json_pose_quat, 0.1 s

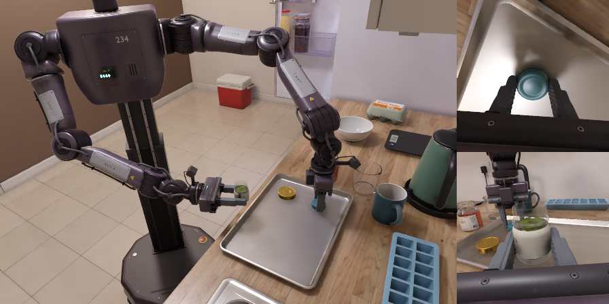R 472 305 88, 38 93 0, 93 -38 0, 42. L 494 537 24, 0 0 -100, 94 -35 0, 42. Camera 1154 148 684, -83 15 -53, 22 97 -7
{"right": {"position": [0.472, 0.305, 0.088], "rotation": [0.394, -0.587, -0.395, -0.586], "gripper": 0.042}, "left": {"position": [0.494, 0.537, 0.024], "rotation": [0.001, -0.822, -0.569, 0.000], "gripper": 0.042}}

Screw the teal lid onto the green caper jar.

{"right": {"gripper": 0.032}, "left": {"position": [0.494, 0.527, 0.057], "rotation": [0.000, -0.805, -0.594, 0.000], "gripper": 0.032}}
